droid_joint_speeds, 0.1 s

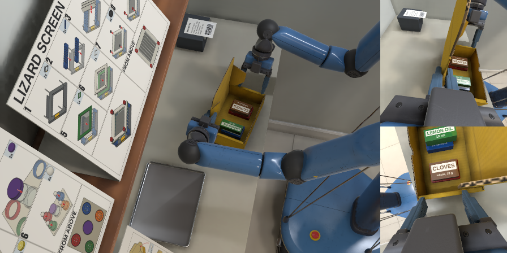R joints 3 7 101 30 -103 -78, 485 -127 952, 7 49 -87, 99 -12 1, 76. L joints 5 29 66 61 -101 -93, 588 71 1026, -7 -87 -49, -99 11 -4, 11. Torso joints 778. Base. Camera 395 861 2506, 15 -44 -89, -96 -27 -3

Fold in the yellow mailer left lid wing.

[-0.02, 0.00, 0.00, -0.01, 0.00, 0.01, 0.19, 0.00, 0.01, 0.00, -0.02, -0.01, -0.02, 0.92, 0.000, 0.000, -0.001, -0.01]
